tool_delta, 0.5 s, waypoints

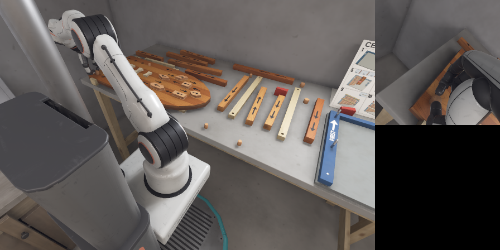R -524 503 980, 0 100 0, 32 0 95, 6, tips 24 46 154, 25 82 157, 9 64 89, -15 61 80, -31 60 72. Base. Camera 1409, -1 69 73, 100 1 0

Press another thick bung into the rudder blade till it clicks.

R498499509500500500494t503523489i505478487m500499500r500500499l501500500 B500500500
